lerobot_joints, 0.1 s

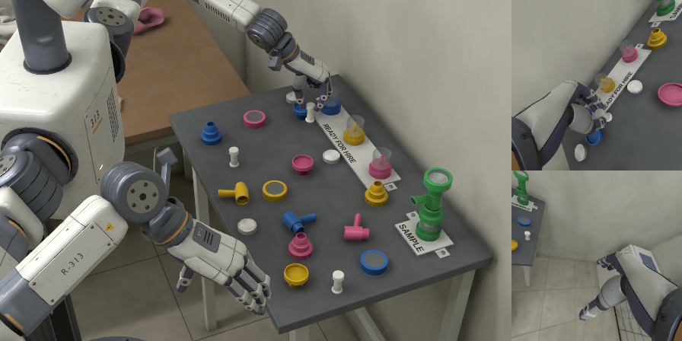R joints 117 88 -85 135 86 -86 47, 400 -330 319, 0 0 -100, 100 0 0, 96, tips 15 -12 123, 21 106 124, 4 106 125, -13 107 122, -28 104 102. L joints 69 92 -87 116 56 -44 47, 469 452 88, 0 0 -100, -99 -12 0, 16, tips 15 -29 125, 24 -60 126, 6 -61 126, -10 -40 66, -21 -39 59. Torso joints 736. Base. Camera 561 -1046 1186, -11 74 -66, 99 14 -1
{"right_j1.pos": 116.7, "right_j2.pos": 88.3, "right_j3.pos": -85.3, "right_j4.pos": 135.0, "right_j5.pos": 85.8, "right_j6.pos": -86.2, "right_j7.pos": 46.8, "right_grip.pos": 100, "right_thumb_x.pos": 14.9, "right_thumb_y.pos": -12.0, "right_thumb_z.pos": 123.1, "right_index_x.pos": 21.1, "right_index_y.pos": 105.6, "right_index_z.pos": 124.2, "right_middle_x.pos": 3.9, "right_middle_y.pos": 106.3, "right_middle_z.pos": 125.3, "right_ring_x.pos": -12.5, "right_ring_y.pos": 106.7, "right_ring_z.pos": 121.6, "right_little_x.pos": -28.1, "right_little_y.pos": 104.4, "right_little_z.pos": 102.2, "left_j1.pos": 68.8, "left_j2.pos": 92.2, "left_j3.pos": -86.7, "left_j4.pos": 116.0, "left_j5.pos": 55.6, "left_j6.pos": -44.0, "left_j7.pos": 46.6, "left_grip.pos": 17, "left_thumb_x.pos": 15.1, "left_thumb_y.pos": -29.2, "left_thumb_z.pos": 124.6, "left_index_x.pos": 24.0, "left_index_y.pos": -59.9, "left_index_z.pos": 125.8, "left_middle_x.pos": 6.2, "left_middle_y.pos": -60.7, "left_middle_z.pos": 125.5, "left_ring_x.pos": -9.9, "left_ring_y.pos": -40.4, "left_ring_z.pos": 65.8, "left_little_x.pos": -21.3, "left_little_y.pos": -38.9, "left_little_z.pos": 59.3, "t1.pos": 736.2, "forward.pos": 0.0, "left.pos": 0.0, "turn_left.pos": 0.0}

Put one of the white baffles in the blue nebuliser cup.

{"right_j1.pos": 116.7, "right_j2.pos": 88.3, "right_j3.pos": -85.3, "right_j4.pos": 135.0, "right_j5.pos": 85.8, "right_j6.pos": -86.3, "right_j7.pos": 46.9, "right_grip.pos": 100, "right_thumb_x.pos": 14.9, "right_thumb_y.pos": -12.0, "right_thumb_z.pos": 123.1, "right_index_x.pos": 21.1, "right_index_y.pos": 105.6, "right_index_z.pos": 124.2, "right_middle_x.pos": 3.9, "right_middle_y.pos": 106.3, "right_middle_z.pos": 125.3, "right_ring_x.pos": -12.6, "right_ring_y.pos": 106.7, "right_ring_z.pos": 121.6, "right_little_x.pos": -28.1, "right_little_y.pos": 104.3, "right_little_z.pos": 102.2, "left_j1.pos": 70.9, "left_j2.pos": 92.6, "left_j3.pos": -82.8, "left_j4.pos": 108.9, "left_j5.pos": 67.3, "left_j6.pos": -45.3, "left_j7.pos": 33.4, "left_grip.pos": 0, "left_thumb_x.pos": 16.2, "left_thumb_y.pos": -39.7, "left_thumb_z.pos": 121.9, "left_index_x.pos": 23.2, "left_index_y.pos": -55.6, "left_index_z.pos": 123.9, "left_middle_x.pos": 5.7, "left_middle_y.pos": -56.7, "left_middle_z.pos": 123.6, "left_ring_x.pos": -9.9, "left_ring_y.pos": -40.4, "left_ring_z.pos": 62.9, "left_little_x.pos": -20.8, "left_little_y.pos": -38.9, "left_little_z.pos": 56.8, "t1.pos": 736.1, "forward.pos": 0.0, "left.pos": 0.0, "turn_left.pos": 0.0}
